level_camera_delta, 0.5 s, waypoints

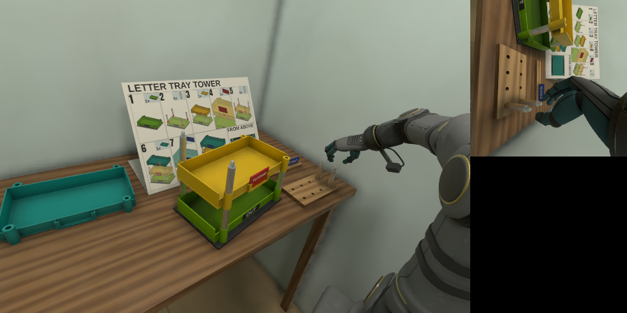R 346 328 597, 18 85 49, -94 0 35, 24, tips 13 20 104, 20 57 105, 6 57 105. Camera 450, 6 51 86, 99 -12 0

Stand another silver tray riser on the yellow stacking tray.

R509513507501501499501t499499500i500500500m499500500
